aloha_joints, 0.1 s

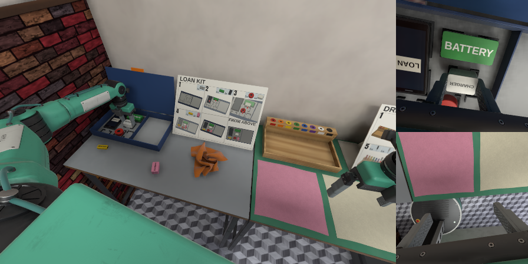R joints 88 63 -85 128 -89 92 -129, 452 -274 233, 1 0 -100, 22 -98 0, 110. L joints 54 65 -64 64 81 -78 3, 586 650 35, 0 -1 -100, 13 -99 1, 49. Torso joints 668. Base. Head 24 46. Camera 128 33 659, 63 28 -73, 40 -92 0
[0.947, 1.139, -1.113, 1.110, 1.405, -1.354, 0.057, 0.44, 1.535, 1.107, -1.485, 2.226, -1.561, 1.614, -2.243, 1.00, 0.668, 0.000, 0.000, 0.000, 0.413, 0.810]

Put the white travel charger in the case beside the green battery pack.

[0.942, 1.134, -1.113, 1.106, 1.404, -1.348, 0.057, 0.36, 1.535, 1.107, -1.485, 2.226, -1.561, 1.614, -2.243, 1.00, 0.668, 0.000, 0.000, 0.000, 0.413, 0.810]
